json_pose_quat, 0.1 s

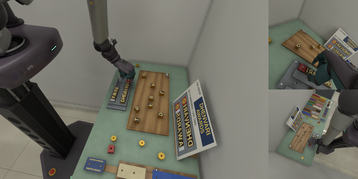R 385 272 74, 1 0 -100, 100 3 1, 21, tips 15 22 124, 15 72 126, 6 43 73, -10 41 63, -21 38 58. Base. Camera 546 -294 610, -14 67 -73, 98 22 1
{"arm": {"position": [0.385, 0.272, 0.074], "rotation": [0.004, 0.696, 0.718, 0.002], "gripper": 0.021, "thumb": [0.015, 0.022, 0.124], "index": [0.015, 0.072, 0.126], "middle": [0.006, 0.043, 0.073], "ring": [-0.010, 0.041, 0.063], "little": [-0.021, 0.038, 0.058]}, "base": [0.000, 0.000, 0.000]}

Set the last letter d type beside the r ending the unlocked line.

{"arm": {"position": [0.429, 0.324, 0.075], "rotation": [0.002, 0.704, 0.710, 0.005], "index": [0.015, 0.071, 0.126], "middle": [0.006, 0.044, 0.074], "ring": [-0.010, 0.041, 0.065], "little": [-0.021, 0.039, 0.059]}}
